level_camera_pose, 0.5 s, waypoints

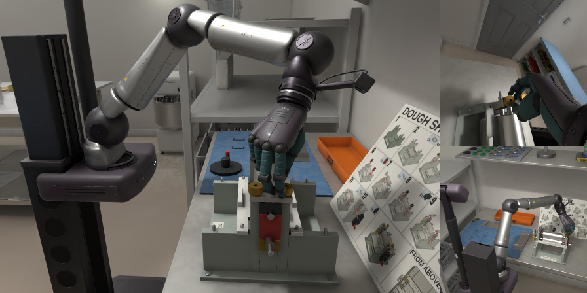R 98 254 498, 0 100 -1, -63 -1 -77, 8, tips 4 38 120, 24 62 125, 6 60 124, -10 40 60, -21 40 55. Base. Camera 439, -1 34 94, 100 2 0
R525563374500600499437499423008t500500500i500500500m500500500r500500500l500500500 B500500500

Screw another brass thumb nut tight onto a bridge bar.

R526563374500600500437500422034t511484504i500508501m500511502r500500506l500500504
